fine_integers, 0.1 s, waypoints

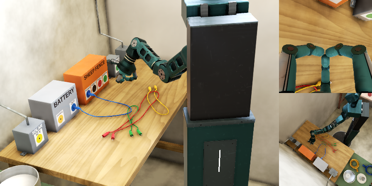R 579 348 61, 46 18 -87, 69 -69 22, 5, tips 0 -12 136, 8 5 135, -9 5 135. Base. Camera -1239 268 983, 87 0 -49, -3 -100 -6
57863,34845,6101,27536,12333,7875,502,0,-1214,13624,826,477,13537,-932,538,13537,0,0,0

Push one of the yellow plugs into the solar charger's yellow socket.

56934,30174,5778,29410,9076,5287,3401,0,-2527,13683,2216,1256,13669,-2165,1242,13626,-1,0,0
